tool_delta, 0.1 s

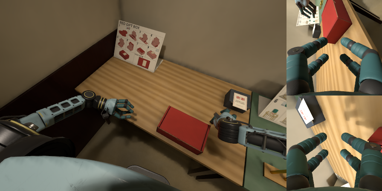R 404 575 271, 46 69 56, -62 70 -36, 25, tips 19 -21 131, 19 20 131, -19 20 131, -19 -20 131. L -72 585 311, 93 34 -14, -37 88 -30, 23, tips 19 19 131, 19 -20 131, -19 -19 131, -19 20 131. Base. Head 20 54. Camera 1475, 0 81 58, 100 0 0

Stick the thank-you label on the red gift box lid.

R528461546515490482501t500500500i500500501m500500500r500499501 L500500500500500500501t500500500i500500500m500500500r500500500 B500500500
